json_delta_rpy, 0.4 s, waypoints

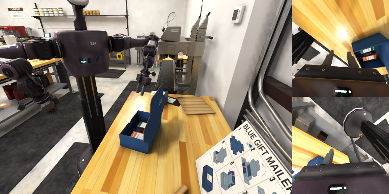R 327 -243 170, 0 34 -94, -100 0 0, 44. L 325 247 169, 0 -34 -94, 100 0 0, 44. Base. Camera 1068 -246 596, -72 52 -46, 59 81 0

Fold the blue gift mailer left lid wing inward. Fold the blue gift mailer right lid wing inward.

{"right": {"position": {"x": -0.1, "y": -3.3, "z": -0.7}, "rotation": {"roll": 0.1, "pitch": 0.0, "yaw": -0.1}}, "left": {"position": {"x": -0.2, "y": -3.3, "z": 0.9}, "rotation": {"roll": 0.2, "pitch": 0.0, "yaw": 0.0}, "grip": 0.39}, "base": {"forward": 5.4, "left": -61.2, "turn_left": 10.0}}
